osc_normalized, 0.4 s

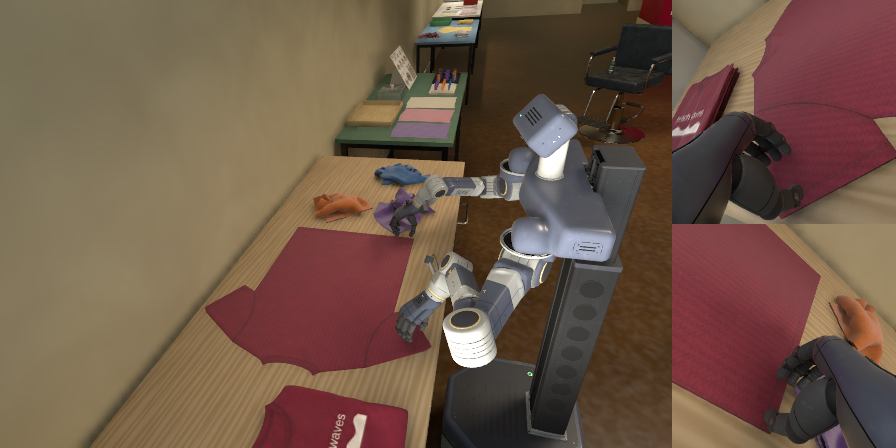R 461 -240 858, 0 0 -100, 100 0 0, 38, tips 15 21 124, 21 73 125, 4 73 125, -12 74 122, -27 75 109. L 347 246 859, 0 0 -100, -84 -55 0, 37, tips 15 -21 124, 21 -73 125, 4 -73 125, -12 -74 122, -27 -75 109. Base. Camera 216 1125 1801, 30 -79 -54, -95 -30 -9

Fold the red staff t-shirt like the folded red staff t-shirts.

[-0.004, 0.002, -0.041, 0.000, 0.002, 0.007, 0.21, 0.000, 0.000, 0.000, 0.000, 0.000, 0.000, 0.000, 0.000, 0.000, 0.000, 0.000, 0.000, 0.000, 0.000, 0.000, 0.000, 0.004, -0.046, 0.000, 0.000, 0.000, 0.22, 0.000, 0.000, 0.000, 0.000, 0.000, 0.000, 0.000, 0.000, 0.000, 0.000, 0.000, 0.000, 0.000, 0.000, 0.000, 0.000, 0.000, 0.000]
